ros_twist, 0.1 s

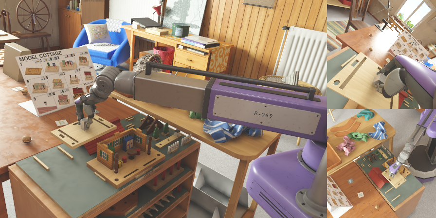R 611 544 177, 1 0 -100, 91 41 1, 17, tips 14 31 122, 24 63 123, 6 64 123, -8 28 66, -17 31 57. Base. Camera -299 714 692, 80 -42 -43, -42 -90 10

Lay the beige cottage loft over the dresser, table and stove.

twist: {linear: {x: -0.075, y: -0.234, z: 0.003}, angular: {x: 0.00, y: 0.00, z: 0.00}}
gripper: {position: 0.002}
thumb: {thumb_x: 0.000, thumb_y: 0.000, thumb_z: 0.000}
index: {index_x: 0.000, index_y: 0.000, index_z: 0.000}
middle: {middle_x: 0.000, middle_y: 0.000, middle_z: 0.000}
ring: {ring_x: 0.001, ring_y: 0.007, ring_z: -0.017}
little: {little_x: 0.000, little_y: 0.000, little_z: 0.000}
cmd_vel: {linear: {x: 0.000, y: 0.000}, angular: {z: 0.00}}
